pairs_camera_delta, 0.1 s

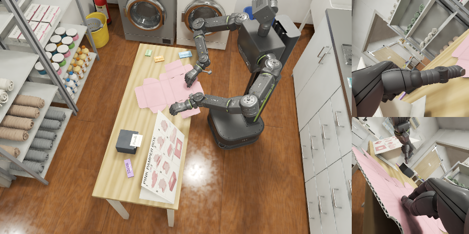R 84 -215 1779, -35 75 56, -60 28 -75, 0, tips 29 47 98, 17 47 105, 4 34 54, -8 31 49, -18 32 46. L -31 -18 1583, -50 63 60, 84 17 52, 22, tips 90 0 67, 18 -35 54, 5 -34 53, -8 -32 50, -18 -32 46. Base. Camera 1448, 1 -52 -86

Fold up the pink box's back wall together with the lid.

R: position x=+1 y=+10 z=+16 rotation rx=+0.0 ry=-0.1 rz=+0.0 thumb thumb_x=+0 thumb_y=+0 thumb_z=+0 index index_x=+0 index_y=+0 index_z=+0 middle middle_x=+0 middle_y=-1 middle_z=+1 ring ring_x=+0 ring_y=+0 ring_z=+0 little little_x=+0 little_y=-1 little_z=+1 | L: position x=-61 y=+28 z=+3 rotation rx=-2.7 ry=-2.7 rz=-0.7 grip=+1 thumb thumb_x=-1 thumb_y=+0 thumb_z=+0 index index_x=-1 index_y=+0 index_z=+0 middle middle_x=+0 middle_y=+0 middle_z=+0 ring ring_x=+0 ring_y=+0 ring_z=+0 little little_x=+0 little_y=+0 little_z=+0
